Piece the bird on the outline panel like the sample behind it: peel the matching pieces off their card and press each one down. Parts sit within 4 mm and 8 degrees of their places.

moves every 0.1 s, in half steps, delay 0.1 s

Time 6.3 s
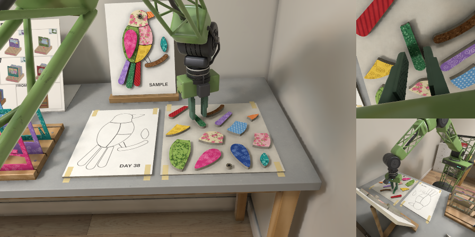C534 R507627431500600500593500536027e474497343

R500510500
R500506500
hold
R500500500500498500486
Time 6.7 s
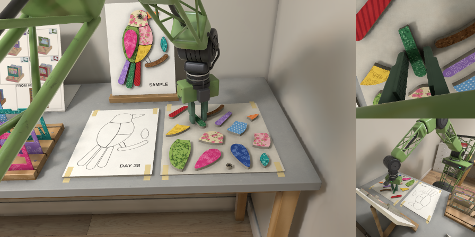C534 R507630431500600500593500536027e474499344

R500500500
hold
hold
hold
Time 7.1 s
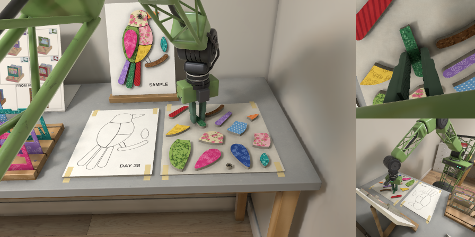C534 R507630431500600500593500537018e474499344

R500500500500500500494
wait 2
R500496500
R497492499500502500500
R489484493500504500500
R477478486500508500500
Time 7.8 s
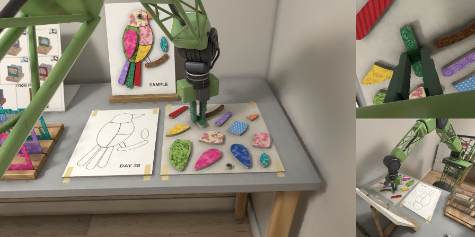C534 R507630431500600500593500536018e474499344

R459472476500514500500
R441474466500520500500
R424478458500522500500
R414484452500524500500
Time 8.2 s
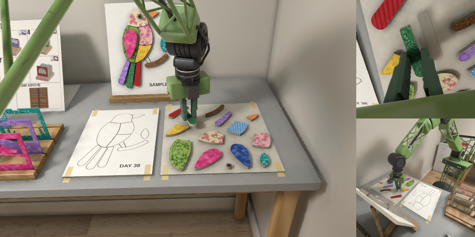C534 R499624426500600500596500526018e468489341

R410492450498524501500
R411496447498522501500
R410500450498522501500
R410498450500522500500
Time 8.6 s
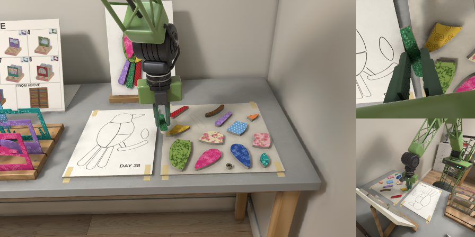C534 R479622415500600500600500509018e457477336

R410500450500522500500
R409500448498522501500
R412504449498522501500
R413508450500522500500
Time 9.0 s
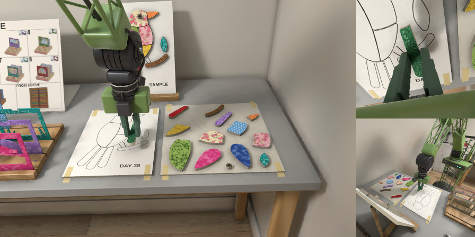C534 R460622404500600500600500492018e445469333

R422512457500522500500
R436516465498522501500
R455514474498518501500
R473512484500514500500
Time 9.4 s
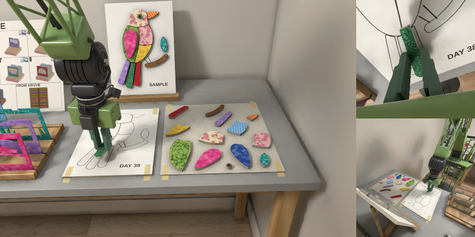C534 R441625394500600500596500473018e433465331

R488506491500508500500
R496502498
hold
hold
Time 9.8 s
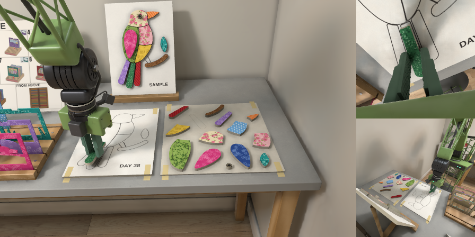C534 R439626392500600500595500469018e432465331

R501504502
R499508503
R498512501
R500514500
R500512500
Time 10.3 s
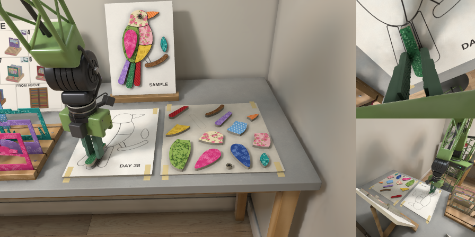C534 R439628392500600500595500469018e432466332

R500508500
hold
R500502500500500500510
R500502500500498500506
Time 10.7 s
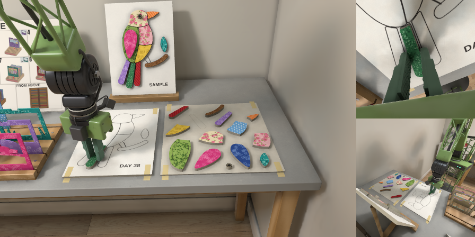C534 R439630392500600500595500469019e432467333

hold
hold
hold
hold
R500490500
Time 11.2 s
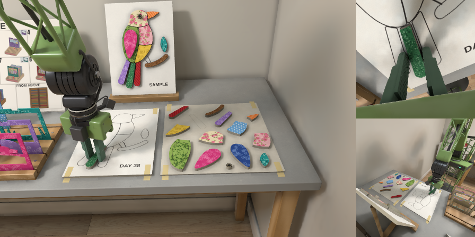C534 R439630392500600500595500469024e432467333

R500482500
R500486500
hold
R500500500
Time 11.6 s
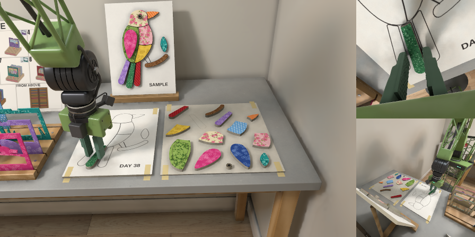C534 R439627392500600500595500469024e432466332

R500498500500500500476
R500500500
hold
hold
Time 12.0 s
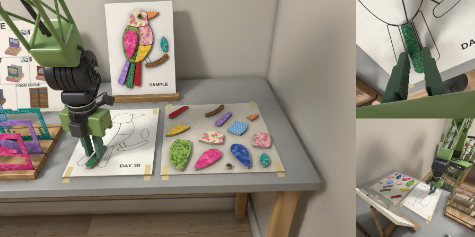C534 R439628392500600500595500469011e432466332

hold
hold
R500504500
R500510500
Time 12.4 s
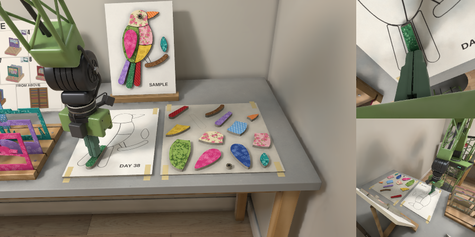C534 R439628392500600500595500469000e432466332

R500514500
R500512500
R500510500
hold
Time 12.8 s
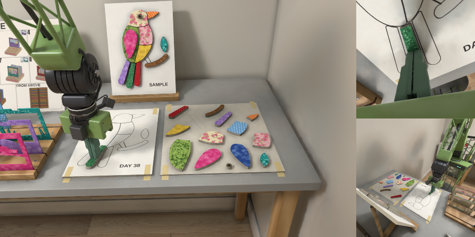C534 R439629392500600500595500469000e432467333

hold
R500502500
R503494501
R512486504500494500500
R526478512500488500500
R547472523500478500500
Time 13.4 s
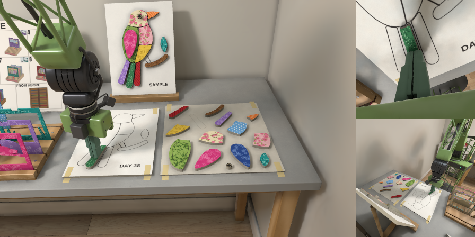C534 R440627393500600500596500472000e434466332

R566470530500468500522
R586476536500464500500
R596484542500464500540
R601488546500464500532
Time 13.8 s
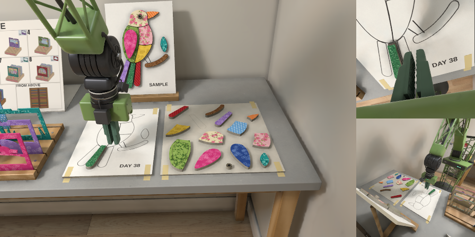C534 R456622400500600500600500496019e445467331

R601490546500464500540
R603492545500464500500
R603492545500464500534
R600494544502464499500
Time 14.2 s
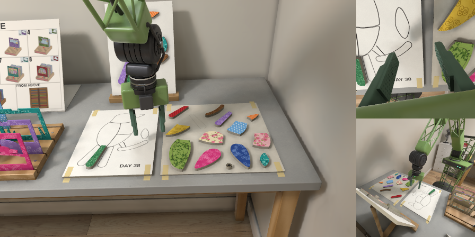C534 R479619410500600499597500523068e458474333

R600500544502464499519
R601500546500464500500
R603500545500464500500
R601502546502464499500
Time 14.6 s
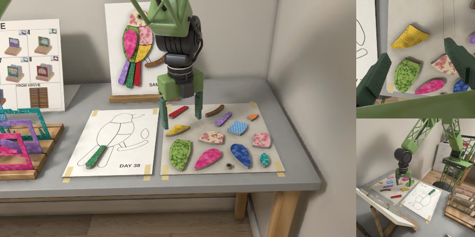C534 R498618419499600500589501546092e468481335

R597502543502464499500
R587508538502464499500
R572514533502466499500
R551514522502472499500
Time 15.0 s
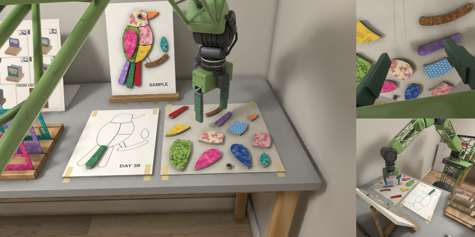C534 R519619428499600500573501569092e480494339

R532512513500478500500
R513504506500486500500
hold
hold
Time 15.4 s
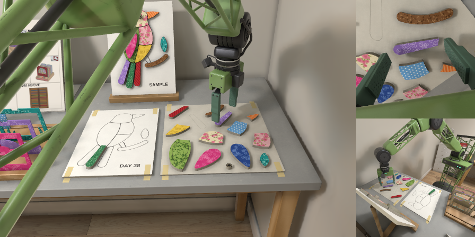C534 R527621432499600500560501580092e485501341

R500500500
R500504500
R498514501
R498524501
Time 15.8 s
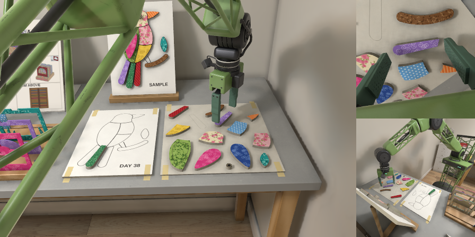C534 R527622432499600500559500580092e485501341

R499526503
R500518500
R500510500
hold
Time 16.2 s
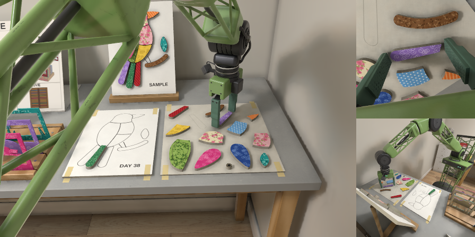C534 R527627432499600500560500580092e485504342

R500502500
R500500500500500500487
hold
R500502500
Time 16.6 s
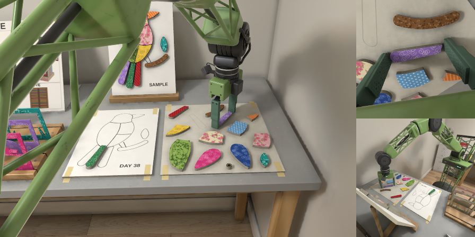C534 R527627432499600500560500580090e485504342

hold
hold
R500500500500500500493
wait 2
R500496500
R497492499
